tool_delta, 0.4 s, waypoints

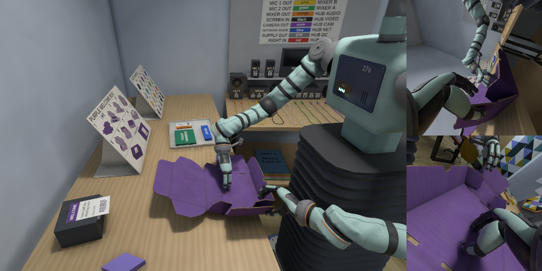R 79 576 673, 0 100 0, 1 0 -100, 33, tips 13 17 104, 17 63 105, 4 63 105. L 178 503 485, -57 74 35, 25 56 -79, 35, tips 10 -17 104, 18 -64 105, 4 -64 105. Base. Camera 590, -1 48 88, 100 2 0

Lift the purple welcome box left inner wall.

R501498508502500500502t500498500i500500501m500501500 L522459501501501552499t503500500i500500500m500500500 B500500500
